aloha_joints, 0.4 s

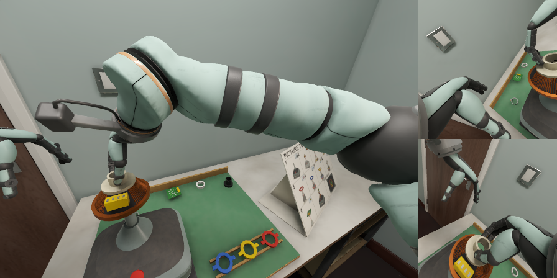R joints 132 33 -69 87 -109 79 -138, 471 165 1090, -16 25 -96, 84 54 0, 24, tips 14 20 104, 20 57 105, 6 56 105. L joints 113 107 -61 117 131 -92 72, 479 313 1087, 0 -17 -98, -100 0 0, 81, tips 13 10 103, 18 -89 104, 3 -90 105. Torso joints 126. Base. Head -2 7. Camera 248 -1 1263, 91 -4 -41, -4 -100 1
[1.969, 1.874, -1.067, 2.035, 2.286, -1.607, 1.256, 1.00, 0.013, 0.010, 0.103, 0.018, -0.089, 0.104, 0.003, -0.090, 0.105, 2.302, 0.570, -1.202, 1.526, -1.900, 1.385, -2.413, 0.29, 0.014, 0.020, 0.104, 0.020, 0.057, 0.105, 0.006, 0.056, 0.105, 0.126, 0.000, 0.000, 0.000, -0.037, 0.128]

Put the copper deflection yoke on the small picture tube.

[1.970, 1.875, -1.066, 2.036, 2.287, -1.607, 1.256, 1.00, 0.013, 0.010, 0.103, 0.018, -0.089, 0.104, 0.003, -0.090, 0.105, 2.251, 0.571, -1.225, 1.597, -1.949, 1.335, -2.341, 0.11, 0.015, 0.039, 0.099, 0.018, 0.046, 0.102, 0.005, 0.047, 0.102, 0.127, 0.000, 0.000, 0.000, -0.036, 0.130]
